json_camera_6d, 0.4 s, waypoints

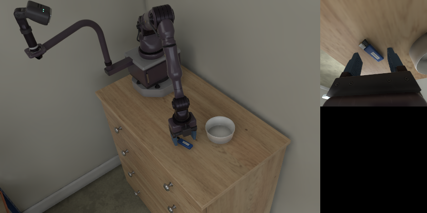R 92 121 1227, 11 72 68, 94 -30 17, 65. Camera 969, -11 -72 -68
{"arm": {"position": [0.092, 0.121, 1.227], "rotation": [-0.322, -0.624, 0.712, 0.940, -0.297, 0.165], "gripper": 0.065}}

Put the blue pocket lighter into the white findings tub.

{"arm": {"position": [0.091, 0.133, 1.234], "rotation": [-0.733, -0.405, 0.546, 0.672, -0.558, 0.487], "gripper": 0.050}}
